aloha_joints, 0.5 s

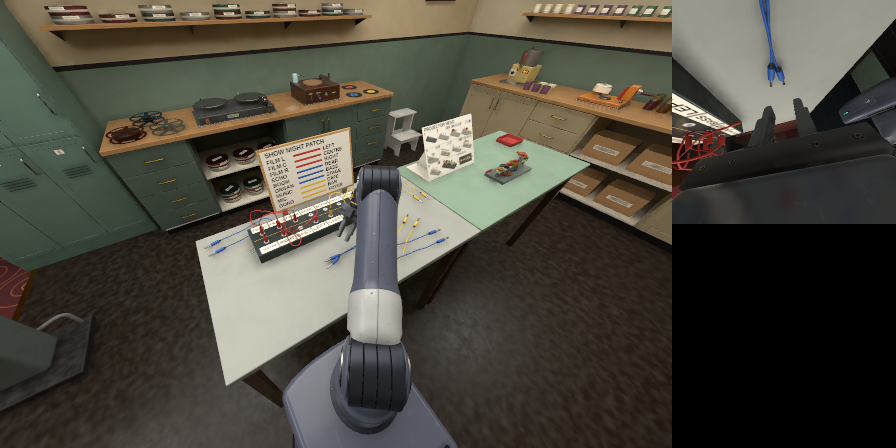R joints 37 68 50 22 100 34, 494 -220 106, -25 64 -72, -95 -29 7, 29. Torso joints 584. Base. Head -31 45. Camera 11 109 762, 60 -37 -71, -52 -85 0
[0.638, 1.185, 0.876, 0.381, 1.746, 0.601, 0.27, 0.584, 0.000, 0.000, 0.000, -0.549, 0.787]

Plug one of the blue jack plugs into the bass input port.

[0.693, 1.293, 0.810, 0.460, 1.794, 0.533, 0.27, 0.584, 0.000, 0.000, 0.000, -0.548, 0.788]
